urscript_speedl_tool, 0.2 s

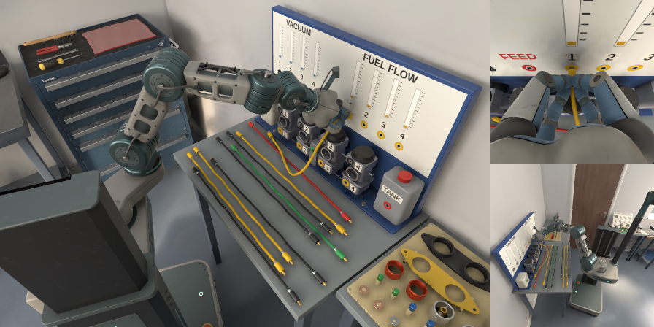R 241 582 779, 64 64 42, 1 54 -84, 7, tips 0 -10 158, 10 0 158, 0 16 159, -15 0 159. Base. Camera 800, -5 70 72, 100 7 0

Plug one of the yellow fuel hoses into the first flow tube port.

speedl(in_tool([-0.001, -0.005, -0.002, 0.00, 0.00, 0.00]), a=5)
rq_move(255)
set_thumb([0.000, 0.000, 0.000])
set_index([0.000, 0.000, 0.000])
set_middle([0.000, 0.000, 0.000])
set_ring([0.000, 0.000, 0.000])
set_base([0.000, 0.000, 0.00])
